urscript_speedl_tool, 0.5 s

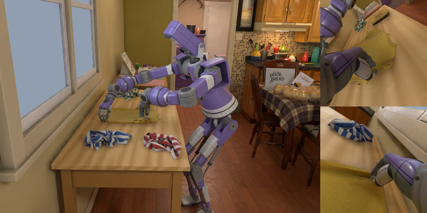R -348 622 1666, -5 99 -12, -41 -13 -90, 0, tips 16 44 121, 20 57 125, 4 56 123, -12 54 121. L -81 605 1638, -1 100 2, 25 2 -97, 1, tips 16 -42 122, 21 -58 125, 4 -57 124, -12 -54 121. Base. Camera 1450, 1 30 95, 100 -2 0

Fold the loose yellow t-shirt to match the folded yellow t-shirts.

speedl(in_tool([-0.017, -0.028, -0.035, -0.31, 0.04, -0.12]), a=5) # right
rq_move(255) # right
set_thumb([0.000, 0.000, 0.000]) # right
set_index([0.001, -0.002, 0.000]) # right
set_middle([0.000, 0.000, 0.000]) # right
set_ring([0.000, 0.000, 0.000]) # right
speedl(in_tool([0.018, -0.078, -0.053, -0.22, 0.00, 0.08]), a=5) # left
rq_move(254) # left
set_thumb([0.000, 0.000, 0.000]) # left
set_index([0.000, 0.000, 0.000]) # left
set_middle([0.000, 0.000, 0.000]) # left
set_ring([0.000, 0.000, 0.000]) # left
set_base([0.000, 0.000, 0.000])
